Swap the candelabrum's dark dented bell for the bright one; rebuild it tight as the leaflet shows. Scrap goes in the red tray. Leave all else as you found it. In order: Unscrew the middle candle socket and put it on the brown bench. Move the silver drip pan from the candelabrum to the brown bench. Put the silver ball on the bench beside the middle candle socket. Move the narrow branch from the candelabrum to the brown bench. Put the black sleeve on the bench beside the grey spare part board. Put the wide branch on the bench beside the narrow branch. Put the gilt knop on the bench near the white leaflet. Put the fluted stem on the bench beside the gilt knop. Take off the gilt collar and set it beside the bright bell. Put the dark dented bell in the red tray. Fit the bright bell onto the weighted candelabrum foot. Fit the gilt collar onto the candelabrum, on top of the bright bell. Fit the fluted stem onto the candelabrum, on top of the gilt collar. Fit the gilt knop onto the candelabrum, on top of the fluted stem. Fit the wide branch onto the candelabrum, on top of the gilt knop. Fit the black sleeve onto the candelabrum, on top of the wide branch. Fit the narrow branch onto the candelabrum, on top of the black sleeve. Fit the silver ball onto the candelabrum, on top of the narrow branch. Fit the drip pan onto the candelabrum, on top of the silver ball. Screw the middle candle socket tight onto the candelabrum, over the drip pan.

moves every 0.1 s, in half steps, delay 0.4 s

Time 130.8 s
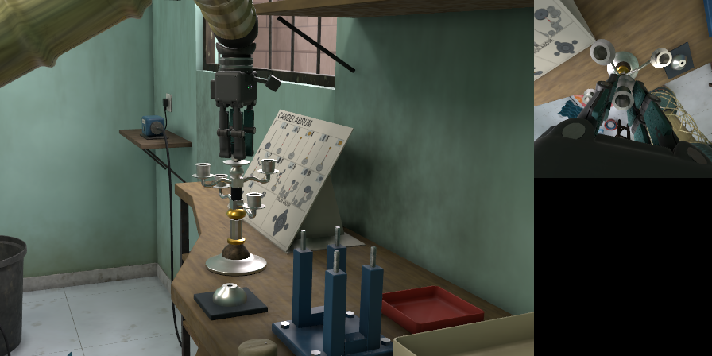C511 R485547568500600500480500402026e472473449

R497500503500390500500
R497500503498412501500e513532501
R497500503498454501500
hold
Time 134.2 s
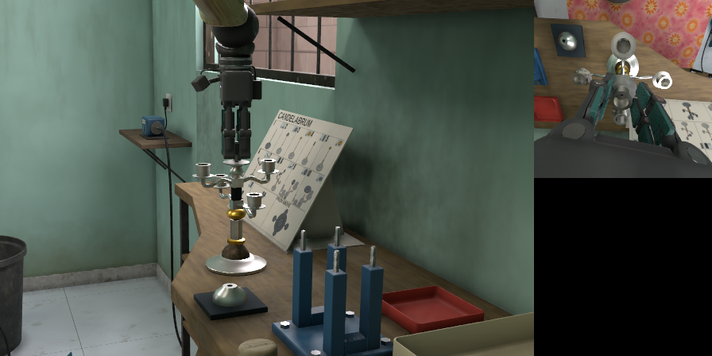C511 R485547568500600500497500600038e445442465

R500498500499610498500
R499500498500610500500
R498500501502610499482e434488557
R498500501501554497500
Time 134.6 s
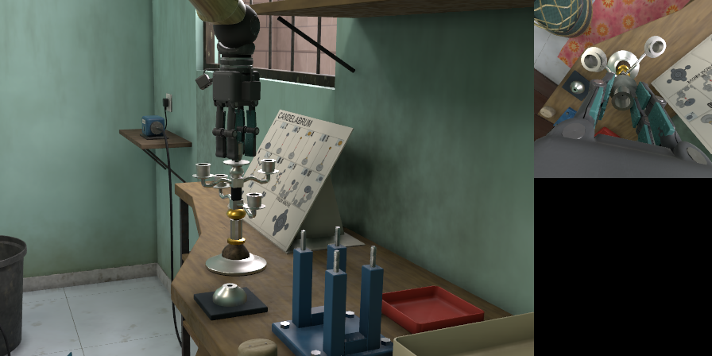C511 R485547568500600500572500570038e431435475

R500498500500466500500
R501500497498406501500e559510448
R500498500500386500500
R498498501500384500493
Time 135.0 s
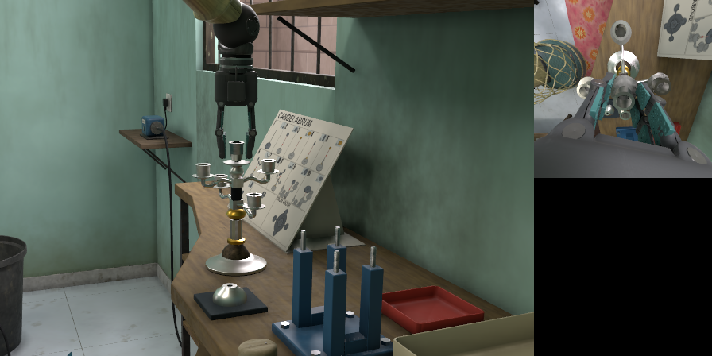C511 R485547569500600500600500499032e418431487

R498498501501388502500e570526442
R499498503499386503500
R499498503499384503500e569536446
R499498503501386502500
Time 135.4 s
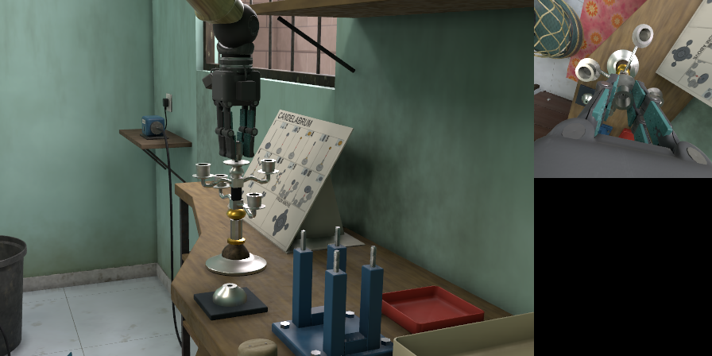C511 R485547568501600500580500559025e426433480

R499498503501386502500e561542453
R499498503500386500500e558544457
R499496503500386500500
R497496503501388502500e551546466
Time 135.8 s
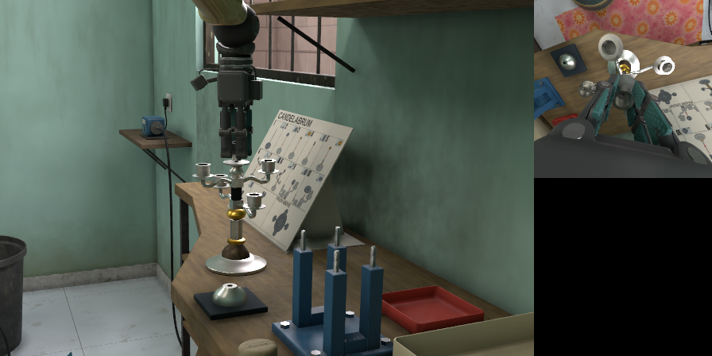C511 R485547568500600500500500600025e443441466

R497496503500386500500
R499496503500386500500e547550472
R499496503498388501500
R499496503499388503500e543550477
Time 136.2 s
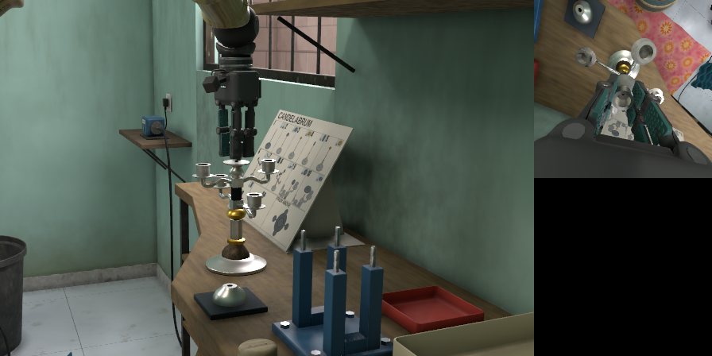C511 R485546568501600500433500574025e451447460

R497496503501388502500
R497496503501386502500e534548483
R499496503500388500500
R497494503500390500500e530546489
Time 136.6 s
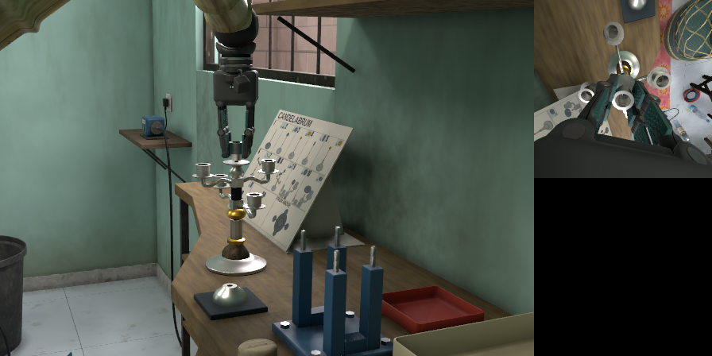C511 R485546568500600500400500500025e461457454

R497494503500390500500
R501500502500392500500e525544493
R501500502498394501500
R501500502500392500500e521540494
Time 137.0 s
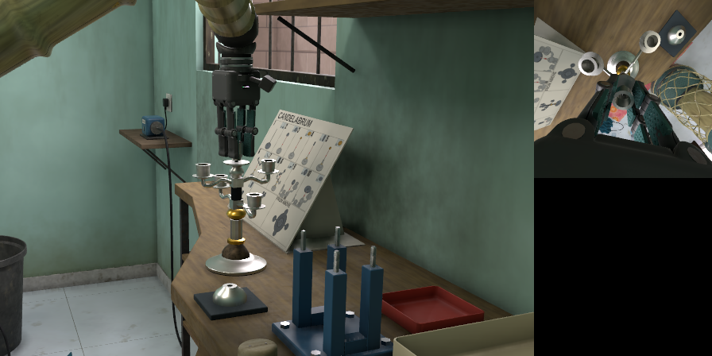C511 R485546568500600500432500427025e468466451

R501498502500392500500
R501500502501394502500e519538495
R499500503500394500500e519540493
R499500503500408500500
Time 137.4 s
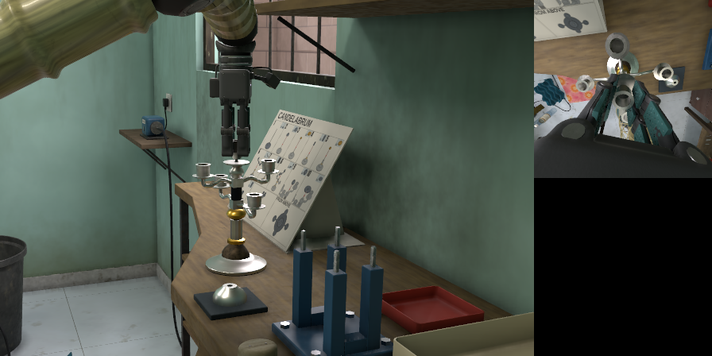C511 R485546568500600499506499400025e473475449

R499500503500446500500
R499498503500482500500
hold
hold
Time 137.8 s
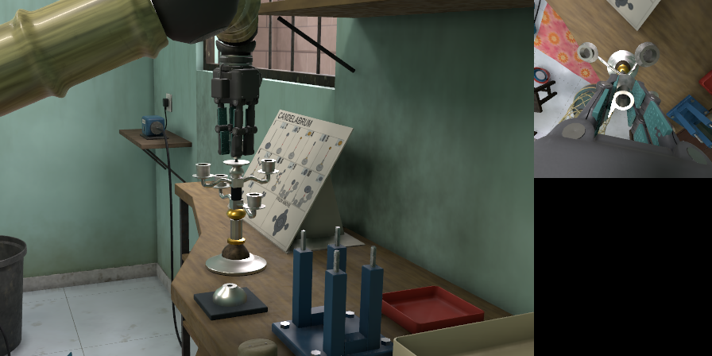C511 R485546568500600500579500439025e478484448

R499480503
R501466497e496490495
R505468474500506500500e498492473
R514488446500512500500e502496448
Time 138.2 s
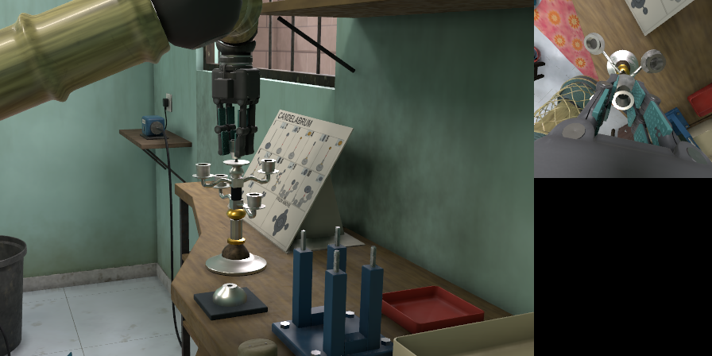C511 R485546568500600500584500446025e478484448

R524510421501518502500e505504423
R527530407501524502500e507512410
R530544403500530500500e505518406
R532552404500532500500e502522409
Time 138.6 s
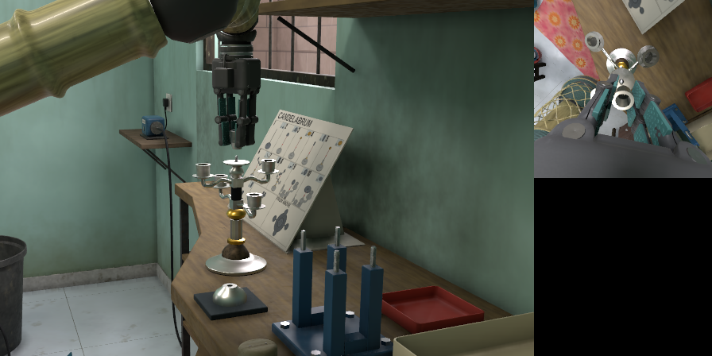C511 R486540565500600500582500443025e477483446

R535558410498532501500e500524421
R537564416498532501500e500528427
R541572427500530500500e502534437
R543580437500526500500e502538450
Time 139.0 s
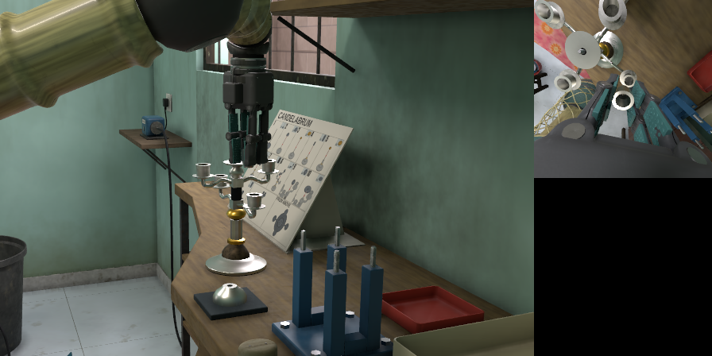C511 R493548545500600501570500429025e479485428

R545586449500518500500e506542464
R545590460499512498500e508544476
R543598473499506498500e511546489
R539600483e513548500
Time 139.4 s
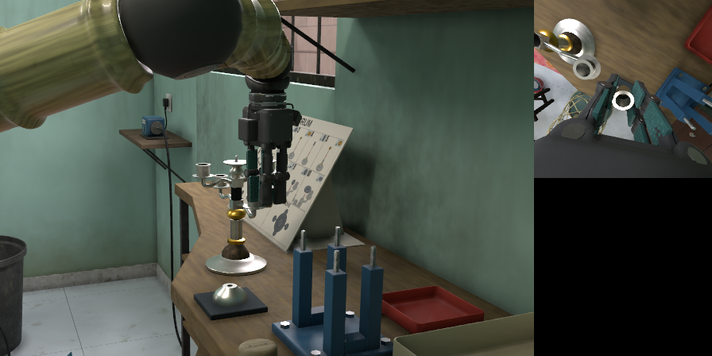C511 R501563528500600500552501415025e480491411

R529594491e513544506
R518584496e512538508
R508564499e508532505
R503540501e505518507
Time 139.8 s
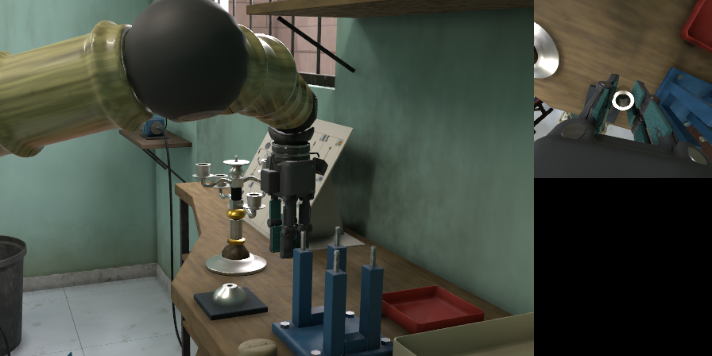C511 R512586520499600500545500411025e482504406

R499520503e502506506
Re501502502
hold
hold
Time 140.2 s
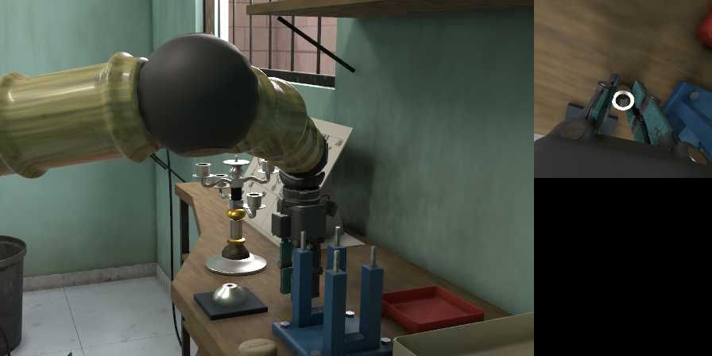C511 R515599519500600500545500411025e484510407

R500500500
hold
hold
hold
R500500500500500500519
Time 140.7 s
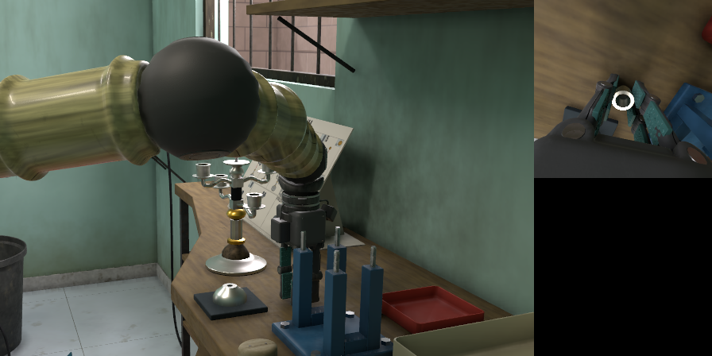C511 R515601519500600500545500411025e484510408

hold
hold
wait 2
R498492501
R498484501
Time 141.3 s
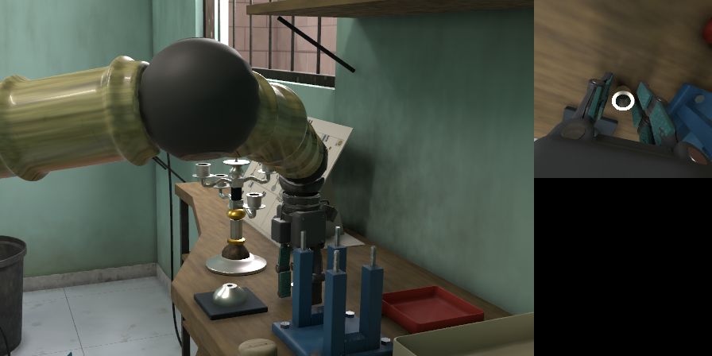C511 R515601519500600500545500411045e484511407

R498466501
R499448503
R497422503e492470495
R492400507500498500504e490462495
R482390513500496500500e487452500
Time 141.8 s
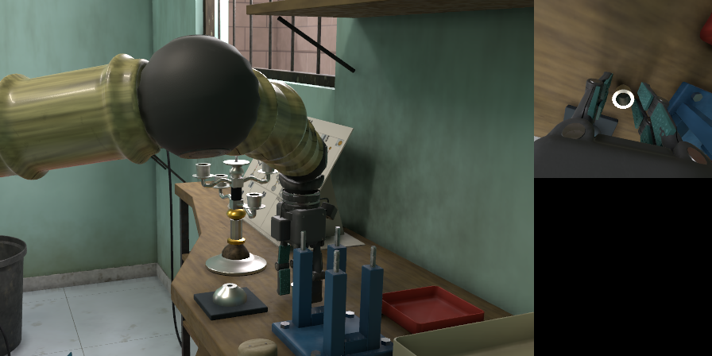C511 R515599519500600500545500411045e484510407

R472392521498496501512e488450509
R461398532498496501500e489452517
R455404538498494501520e490454525
R447412548500494500500e491456533
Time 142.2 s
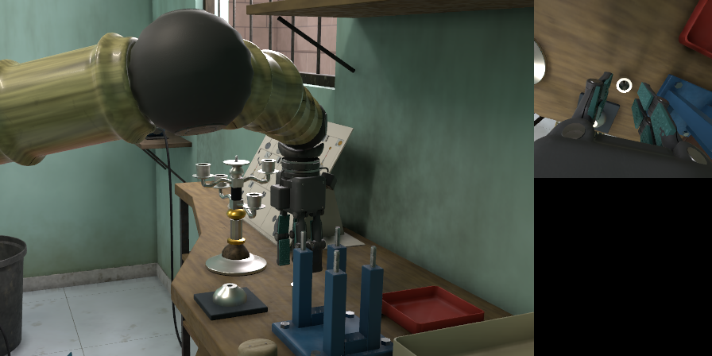C511 R514584520500600501546500411045e482503406

R443420558500494500503e493456543
R443428569500494500500e494458558
R445438581499494503500e494462570
R450452589499494503500e497470582
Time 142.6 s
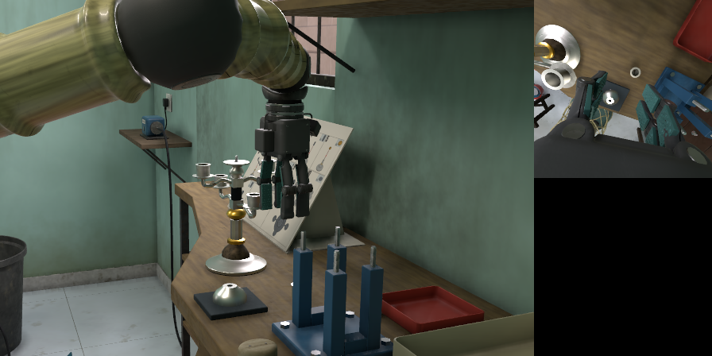C511 R506561526500600500549500413065e479492409

R458460597500494500500e496474591
R469476604e496484598
R476490605500496500500e497494599
R485510585e498504580
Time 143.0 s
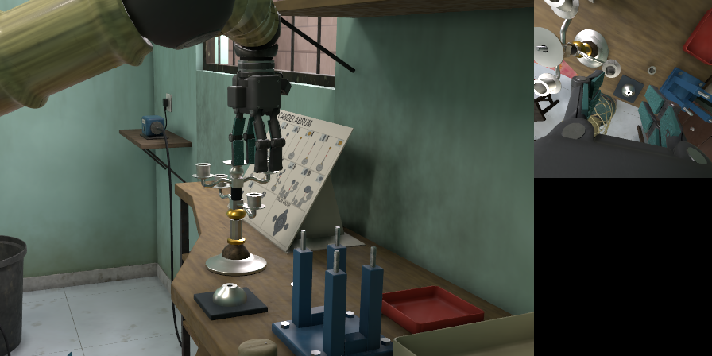C511 R494546540500600500553500415068e478483420

R493522554502498499500
R498520522
hold
hold
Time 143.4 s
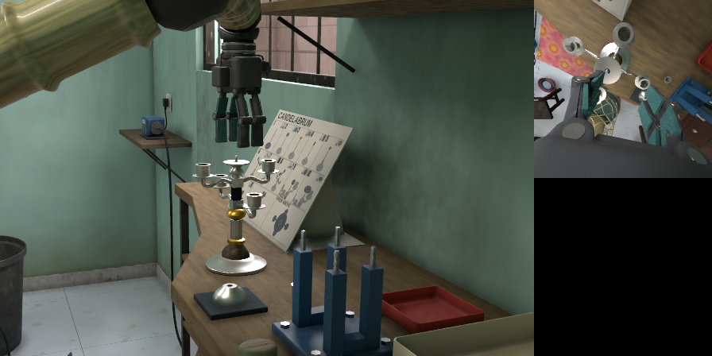C511 R486540561500600499556500417068e476479441

hold
R501514497
R500530496
R501538497
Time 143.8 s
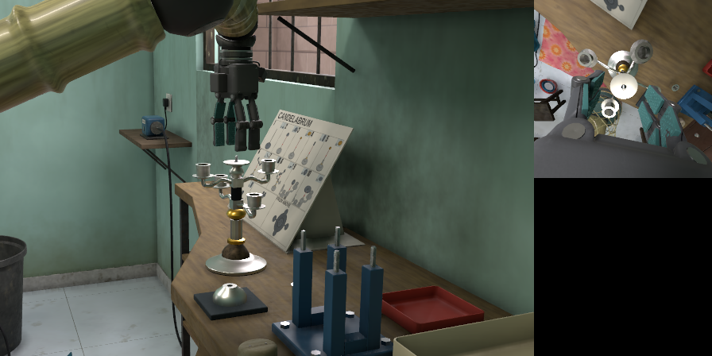C511 R485543568500600500557500418068e476481448

R500536500e509518501
R498520501
hold
R500500500
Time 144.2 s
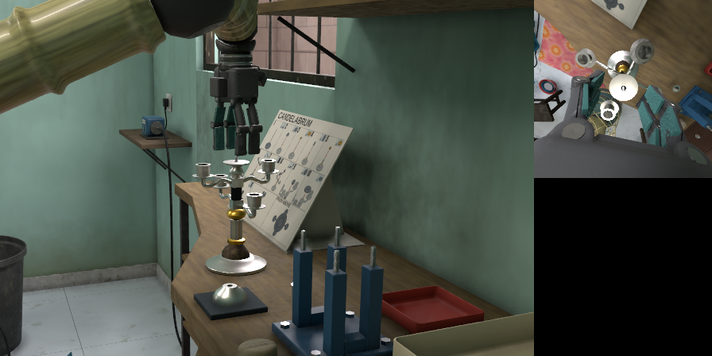C511 R485546568500600500557500418068e477482448

R500500500500500500478
hold
hold
hold
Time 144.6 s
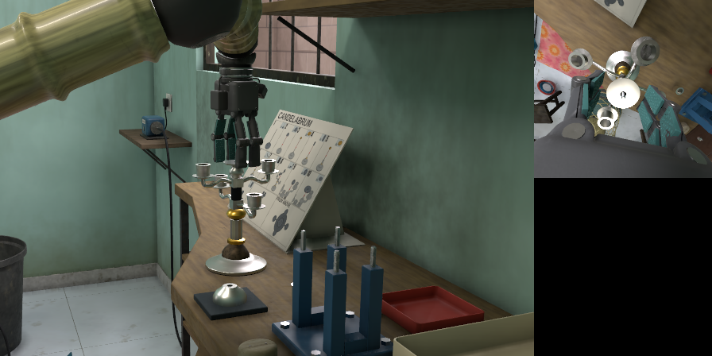C511 R485551568500600500557500418068e478484448

R498498501
R498490501
R498476501500500500495
R500460500
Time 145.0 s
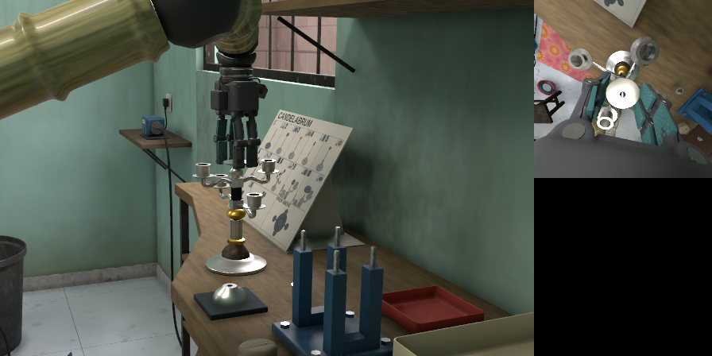C511 R485551568500600500557500418050e478484448

R497450503e491482504
R487456522e491484521
R476470543e490488542
R463494567e488494564
